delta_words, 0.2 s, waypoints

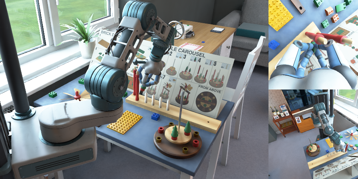R 60 640 1192, -26 94 21, 46 -7 89, 9, tips 0 -13 156, 16 0 156, 0 15 156, -12 0 155. Base. Camera 757, 0 50 87, 100 0 0

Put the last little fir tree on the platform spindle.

R right 2 up 1 near 1 cw 1 close 9t500507497i485501492m502484491r509501495 B500500500
